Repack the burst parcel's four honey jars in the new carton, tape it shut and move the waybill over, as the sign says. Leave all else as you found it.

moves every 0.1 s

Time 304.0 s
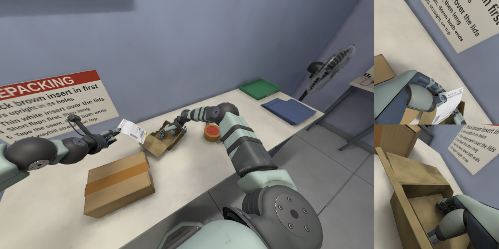C546 R473658373490598481401492512081t513488601i518588605m503590605r490590602e537574333 L429598337547524585563423486000t514466604i520457605m507460604r492463546e391549237 E470546

Rm499497500 L489492484502488498500m498508495
L489491484502488498500
L490492485502489498500
Rm499497501 L492493487502491498500
L494495491502493499500
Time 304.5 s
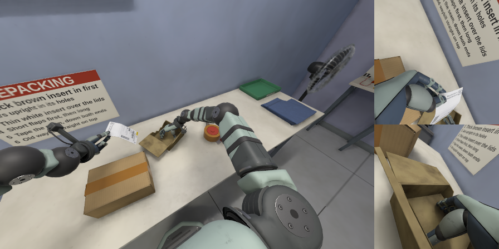C546 R473658373490598481401492512081t513487601i518588605m503590605r490590602e537574333 L423594329530518594561421496000t512466604i520457605m502460604r492463546e390546232 E470546

L497497495501496499500
hold
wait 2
Rm499497502
hold
Rm499496502 L502501501
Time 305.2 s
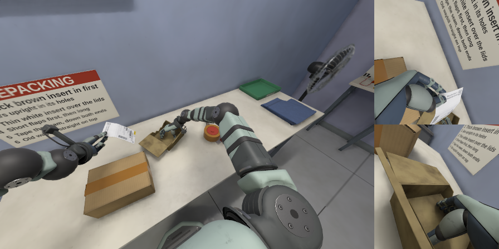C546 R473657373490598481401492512081t513488601i518588605m503590605r490590602e537574333 L422593328527517595561420497000t512466604i520457605m502460604r492463546e390545232 E470546

hold
hold
hold
R503507498499501498500
R502506499499503498500 Lm502509494
R500506501499505498500m499497501
